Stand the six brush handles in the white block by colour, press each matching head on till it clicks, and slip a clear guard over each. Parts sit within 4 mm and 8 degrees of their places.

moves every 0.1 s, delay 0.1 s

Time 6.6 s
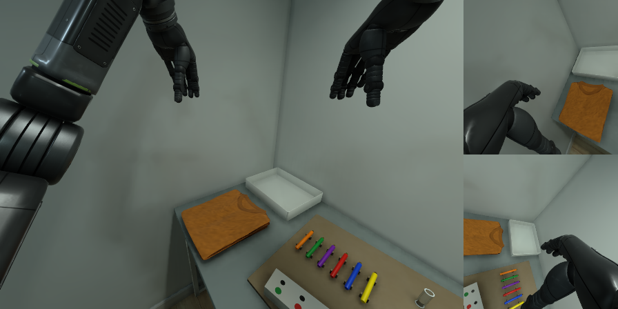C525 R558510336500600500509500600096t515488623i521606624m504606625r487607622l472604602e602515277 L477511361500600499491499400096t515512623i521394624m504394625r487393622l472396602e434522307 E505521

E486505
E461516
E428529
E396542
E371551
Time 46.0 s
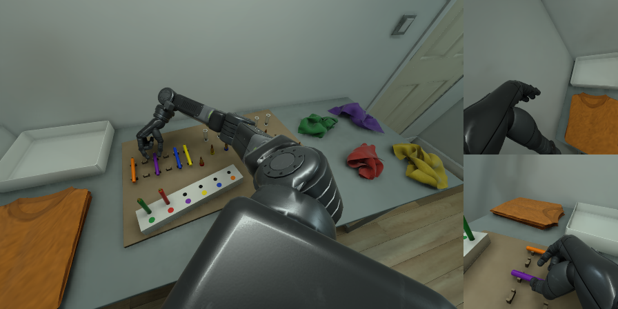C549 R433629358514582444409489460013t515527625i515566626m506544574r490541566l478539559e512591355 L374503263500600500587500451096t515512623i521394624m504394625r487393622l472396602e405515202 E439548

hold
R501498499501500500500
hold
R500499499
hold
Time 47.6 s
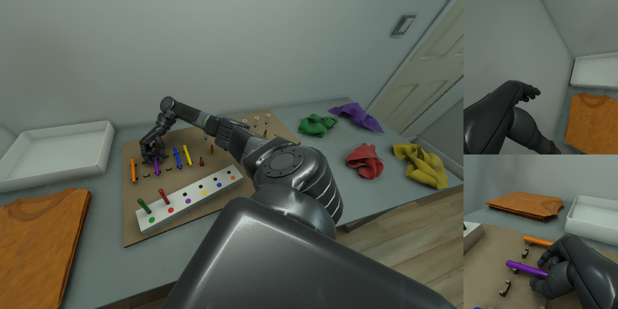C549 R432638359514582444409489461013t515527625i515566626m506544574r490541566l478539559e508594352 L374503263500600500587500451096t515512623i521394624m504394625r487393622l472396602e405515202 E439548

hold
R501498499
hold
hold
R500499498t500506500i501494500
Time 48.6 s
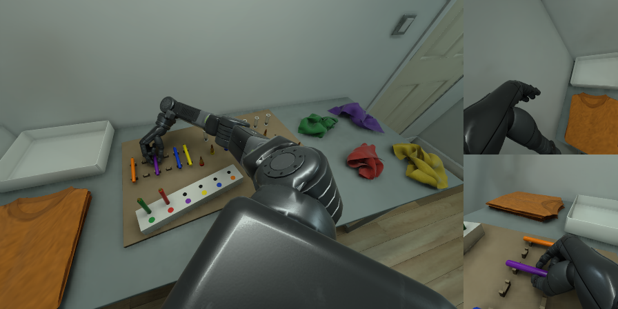C549 R432638358514582444409489461003t515533625i516560626m506544574r490541566l478539559e508593353 L374503263500600500587500451096t515512623i521394624m504394625r487393622l472396602e405515202 E439548

Rt500507497i501492497m500500499r500500499
Rt501514495i503485494m500500497r500500497l501500497
Rt502519493i504481492
R500497499i503482492m500500497r500500497
R501491499t501519493i502481492m500500497r500500497l501501498
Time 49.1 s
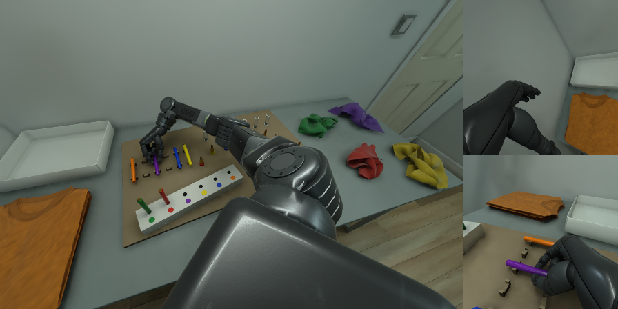C549 R432638359514582444409489461001t516535624i517557626m506544572r490540564l479539557e508593353 L374503263500600500587500451096t515512623i521394624m504394625r487393622l472396602e405515202 E439548

R502484498501499501500m500500497l501501498
R504479495502497503500t502519493i503482493m500500497r500500497l500500498
R506478491503495506500m500500497r500500497l500500498
R510480489506493510500
R512482487508491514500m500500497r500501497l500501498
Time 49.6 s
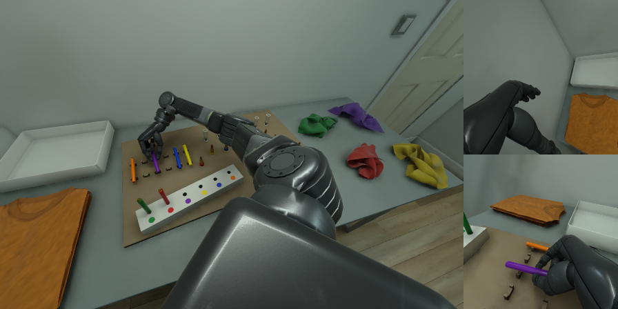C549 R433631357513583446410487458000t515535624i516557625m507544567r490540560l479540554e512592355 L374503263500600500587500451096t515512623i521394624m504394625r487393622l472396602e405515202 E439548

R514483486508490515500
R514484485508489516500
R514486485508489516500m500501498r499501499l500501499
R514487484508489515500
R515487484508489515500
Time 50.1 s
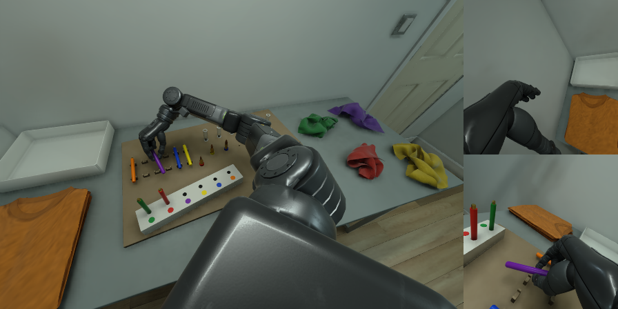C549 R439624351498592460425473440001t515535624i516557625m507544564r490541557l479541552e526592356 L374503263500600500587500451096t515512623i521394624m504394625r487393622l472396602e405515202 E439548

R515487484508489515500r500501499
R515488485508489515500
R515489484508489515500e526494500
R516490484508490515500
R516489484508489515500
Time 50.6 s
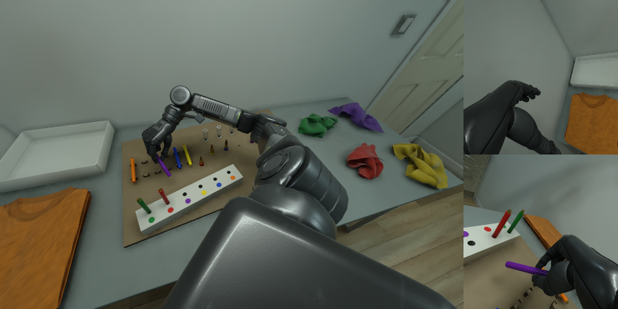C549 R446619345480594472446466423001t515535624i516557625m507545563r490543556l478542551e538591356 L374503263500600500587500451096t515512623i521394624m504394625r487393622l472396602e405515202 E439548

R516490484509489515500
R515490484509489515500
R516491484508489516500
R516491485508489516500
R516491485508489515500
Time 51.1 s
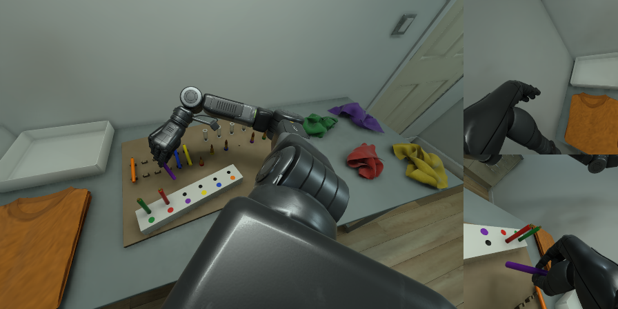C549 R453614338460589480471467410001t515535624i516557625m507545563r490543556l478542551e550587356 L374503263500600500587499451096t515512623i521394624m504394625r487393622l472396602e404515202 E439548

R516491484508489515500
R516492484508490515500
R516493484509489515500e523484496
R516494484509489515500e522488494
R516495484508489515500e520496491
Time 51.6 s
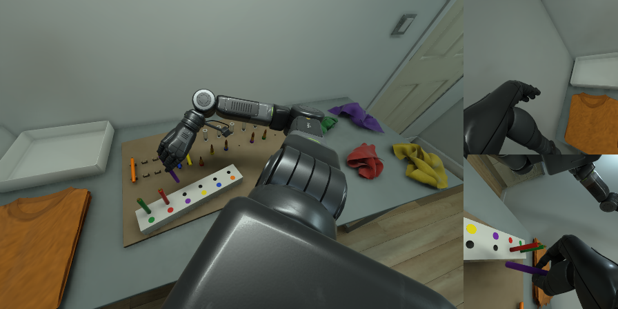C549 R460610330440579484496477403001t515535624i516557625m507545563r490543556l478542551e562581354 L374503263500600500587500451096t515512623i521394624m504394625r487393622l472396602e404515202 E439548

R517496484508489515500
R516498484508489515500
R516502484508490514500
R515506486507491512500
R511510489505494509500
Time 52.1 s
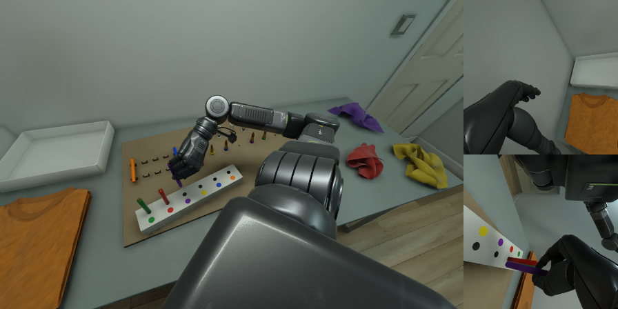C549 R467608323425563481518493402001t515535624i516557625m507545563r490543556l478542551e571586347 L374503263500600500587500451096t515512623i521394624m504394625r487393622l472396602e404515202 E439548

R506512493503496505500t504518494
R502508496
hold
hold
hold
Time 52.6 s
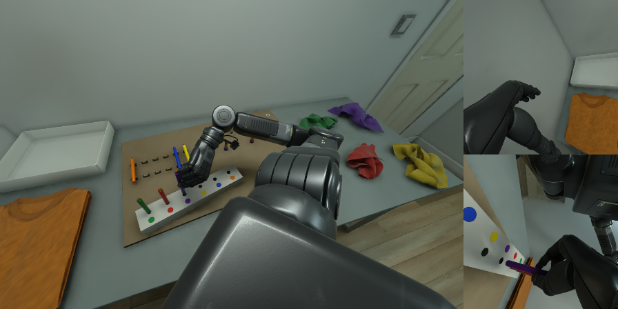C549 R470612320421557480525500403001t515535624i516557625m507545563r490543556l478542551e574592341 L374503263500600500587500451096t515512623i521394624m504394625r487393622l472396602e404515202 E439548

hold
hold
R500500500
R499500500
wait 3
R500501499
R500503499
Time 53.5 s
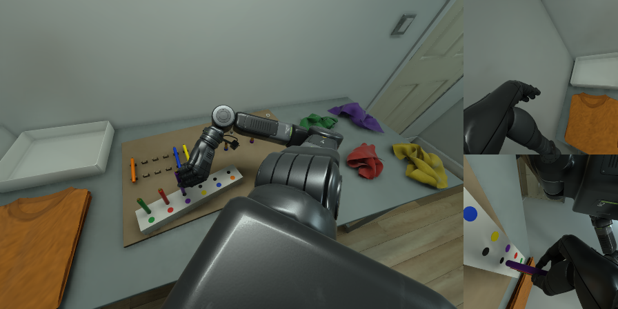C549 R470613320421558479525500403001t516535624i516557625m507545563r490543556l478542551e574591341 L374503263500600500587500451096t515512623i521394624m504394625r487393622l472396602e404515202 E439548

R500505499
R500505499
R500505499
R500505499
R500505499
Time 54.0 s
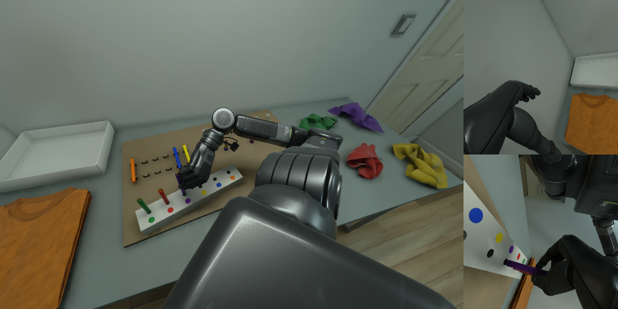C549 R470615320421558479525499403001t516535624i516557625m507545563r490543556l478542551e574592341 L374503263500600500587500451096t515512623i521394624m504394625r487393622l472396602e404515202 E439548

R500505499e502500499
R500506499e503500499
R500506499e501501499
R500505499e501502499
R499504499e501501499
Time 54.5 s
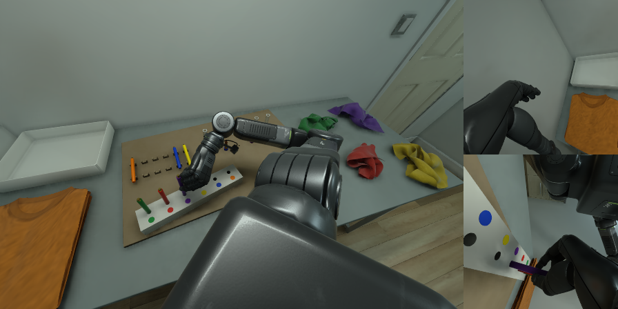C549 R470618320421558479525500403001t516535624i516557625m507545563r490543556l478542551e574593340 L374503263500600500587500451096t515512623i521394624m504394625r487393622l472396602e404515202 E439548

R499505499
R499505499
R500506499
R500505499
R500505499
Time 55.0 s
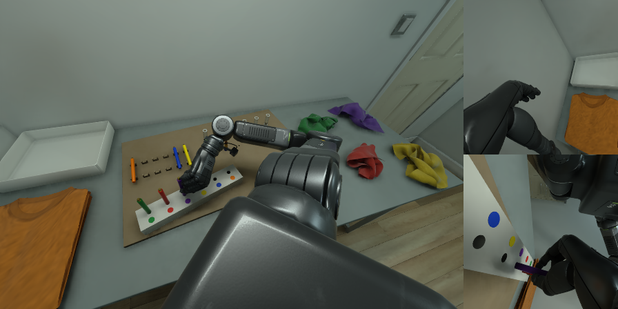C549 R470621320421557479525499403001t516535624i516557625m507545563r490543556l478542551e574594340 L374503263500600500587500451096t515512623i521394624m504394625r487393622l472396602e404515202 E439548

R500505499t502519493
R500505499
R500503499
hold
hold
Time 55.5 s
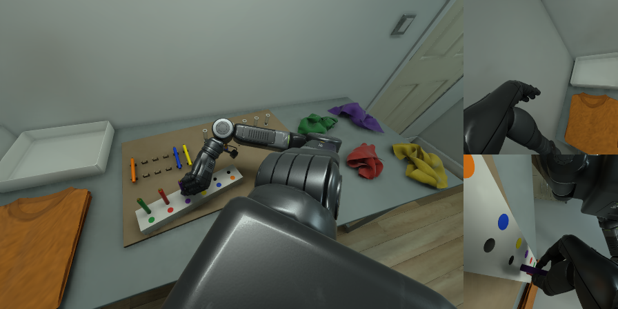C549 R470624320421558479525500403001t515535624i516557625m507545563r490543556l478542551e574595339 L374503263500600500587500451096t515512623i521394624m504394625r487393622l472396602e404515202 E439548

hold
Re498514492
Re495526485
R499500499e492531481
R499499499501500500500e491528481
Rt501510497i501491497e491524483
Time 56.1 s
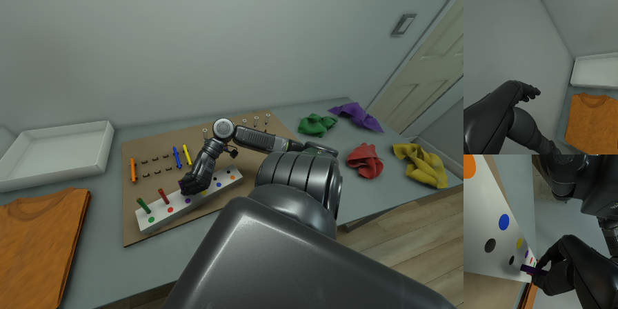C549 R470624320421557479525500403001t515535624i516557625m507545563r490543556l478542551e572603334 L374503263500600500587500451096t515512623i521394624m504394625r487393622l472396602e404515202 E439548

Rt499500500i500499500e493517488
R499498500500500500500t500499500i500501500
Rt500498500i500501500
Ri500502500
R500499499t500498500i499503500
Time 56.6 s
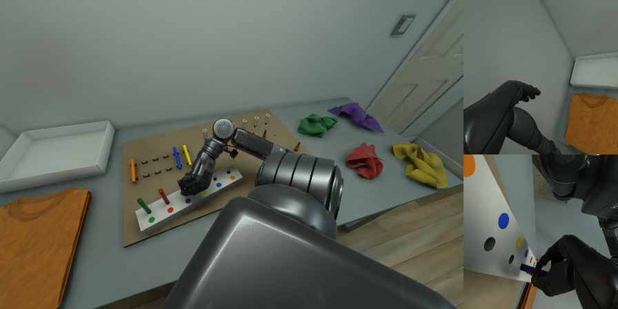C549 R470624320421557480525500403004t515533625i516559626m507545563r490543556l478542551e569610329 L374503263500600500587500451096t515512623i521394624m504394625r487393622l472396602e404515202 E439548

R503497499t500494500i499507500m500498503r500500503l500499501
R509493501t500495500m500498505r500499504l500498505
R513488502499501499500m500499508r500498507l500499504
R514482504498502497500l500499503
R513479506496505494500m500500504r500500503l501500502
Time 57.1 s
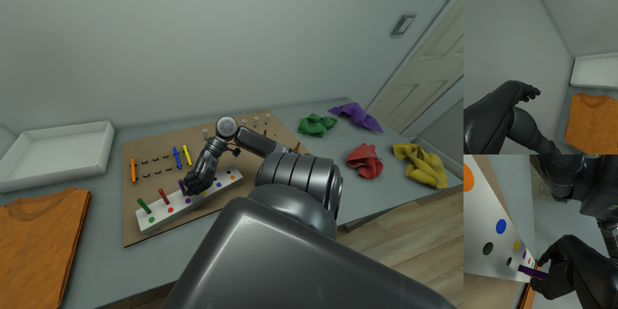C549 R473622321421557480524499403012t515527625i515566626m507543568r490541560l478540555e572609329 L374503263500600500587500451096t515512623i521394624m504394625r487393622l472396602e404515202 E439548

R511479508494508491500r500500502
R509482511492510488500m499500502r500500502l500500502
R505484515491511486500m499500502r500500502l500500502
R502488519491512485500r500500502
R498492521491512485500m500501502
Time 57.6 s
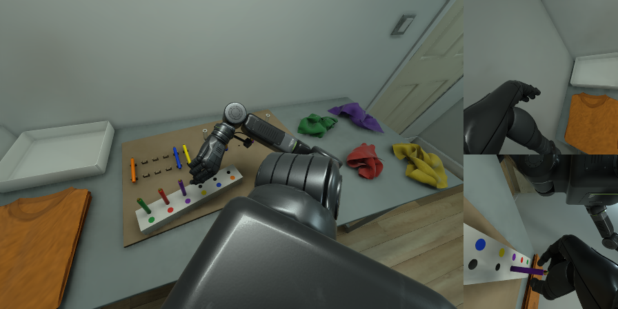C549 R479613326429568483509486401013t515527624i515567626m506543573r490541565l478540558e575603332 L374503263500600500587500451096t515512623i521394624m504394625r487393622l472396602e404515202 E439548

R495496522491512486500m500501501l501500501
R493499522490512486500
R492501521491512486500l500499501
R491503521491512486500
R490504521491512486500
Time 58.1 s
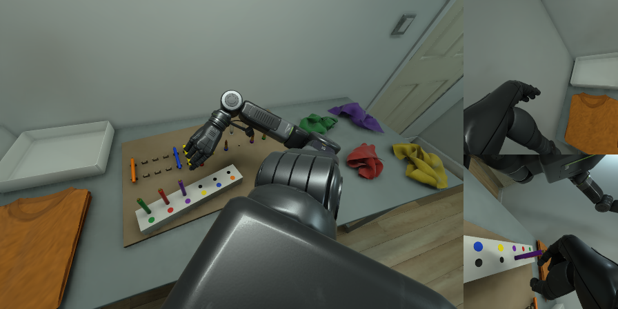C549 R477612337445582484484470406013t515527624i515567626m506543574r490541566l479539559e572595340 L374503263500600500587500451096t515512623i521394624m504394625r487393622l472396602e404515202 E439548

R489506520491512486500e491482517
R489506520491512486500e490481517
R489507520491512486500e489482516
R489507520491512486500
R488507519491512486500
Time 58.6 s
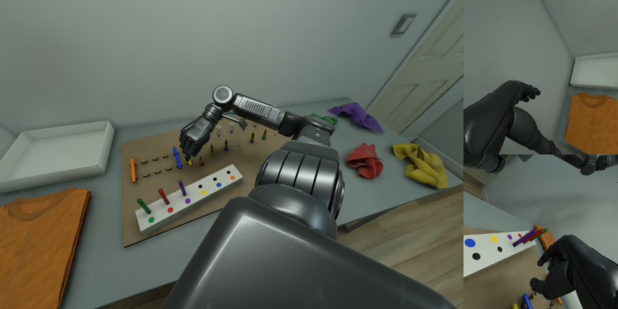C549 R473616348463590479457463418013t515527624i515567626m506543574r490541566l478539560e567586348 L374503263500600500587500451096t515512623i521394624m504394625r487393622l472396602e404515202 E439548

R488508519491512486500
R488508519491512486500
R489508519491512486500
R489508519491512486500
R489509519492512486500
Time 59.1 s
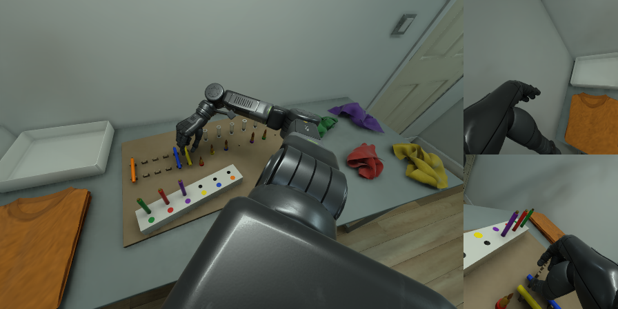C549 R468620358480593470432465436013t515527624i515567626m506543574r490541566l478539560e558585354 L374503263500600500587500451096t515512623i521394624m504394625r487393622l472396602e404515202 E439548

R489510519492512486500
R490510519492512486500
R490511519492511487500
R491512516493509490500
R493512511496505494500
